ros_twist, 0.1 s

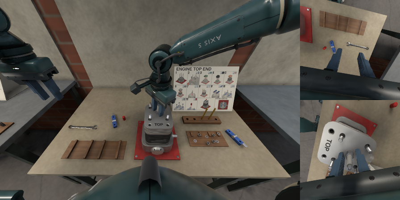R 393 -33 225, 1 0 -100, 81 59 1, 28. L 377 332 315, -1 -1 -100, 3 100 -1, 40. Base. Head 0 41. Camera 113 0 528, 75 0 -66, 0 -100 0

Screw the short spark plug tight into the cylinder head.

right_twist: {linear: {x: 0.001, y: -0.002, z: 0.004}, angular: {x: -0.04, y: 0.00, z: 2.17}}
right_gripper: {position: 0.034}
left_twist: {linear: {x: 0.000, y: 0.000, z: 0.000}, angular: {x: 0.00, y: 0.00, z: 0.00}}
left_gripper: {position: 0.040}
cmd_vel: {linear: {x: 0.000, y: 0.000}, angular: {z: 0.00}}
head: {pan: 0.00, tilt: 0.00}
